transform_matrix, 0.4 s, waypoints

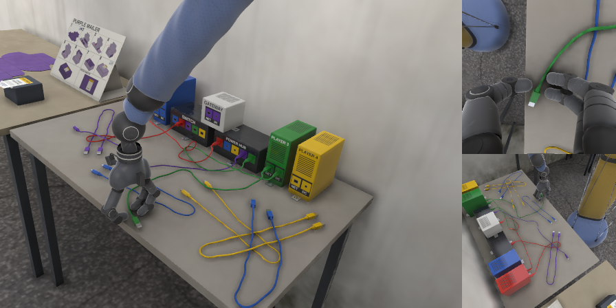R 277 -570 6, 0 0 -100, 75 -67 -1, 23, tips 0 -23 159, 15 22 160, -15 22 160. Base. Camera -518 -732 673, 86 -9 -50, -4 -99 11
matrix: 0.665 0.747 -0.004 0.277 0.747 -0.665 0.005 -0.570 0.000 -0.006 -1.000 0.006; gripper: 0.023; thumb: 0.000 -0.023 0.159; index: 0.015 0.022 0.160; middle: -0.015 0.022 0.160
base: 0.000 0.000 0.000

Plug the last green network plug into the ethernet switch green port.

matrix: 0.665 0.747 -0.004 0.277 0.747 -0.665 0.005 -0.570 0.001 -0.006 -1.000 0.007; gripper: 0.012; thumb: 0.000 -0.018 0.159; index: 0.015 0.015 0.160; middle: -0.015 0.015 0.160
